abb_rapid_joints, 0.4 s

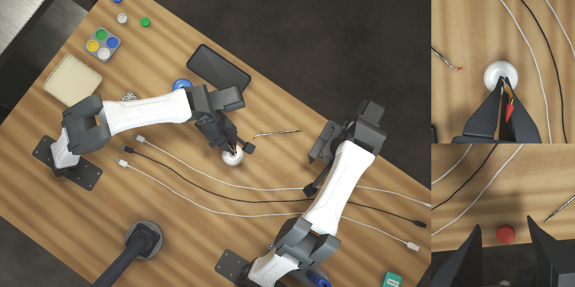R joints 1 28 69 85 91 2, 400 -296 126, -4 -2 -100, 1 100 -2, 64. L joints 42 28 88 54 65 116, 322 -80 85, -15 -42 -89, -95 32 1, 5. Camera 184 -101 1281, 11 6 -99, 53 -85 1
T_ROB_R: MoveAbsJ [0.9,27.9,68.9,85.5,91.0,1.5], vmax, fine, tool0;
T_ROB_R: g_MoveTo 63.8;
T_ROB_L: MoveAbsJ [42.0,27.5,87.6,53.9,65.4,115.9], vmax, fine, tool0;
T_ROB_L: g_MoveTo 4.8;

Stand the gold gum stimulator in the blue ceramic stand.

T_ROB_R: MoveAbsJ [5.9,30.4,67.7,84.6,91.0,-16.0], vmax, fine, tool0;
T_ROB_R: g_MoveTo 50.0;
T_ROB_L: MoveAbsJ [40.6,24.8,81.2,63.2,65.4,115.6], vmax, fine, tool0;
T_ROB_L: g_MoveTo 0.0;
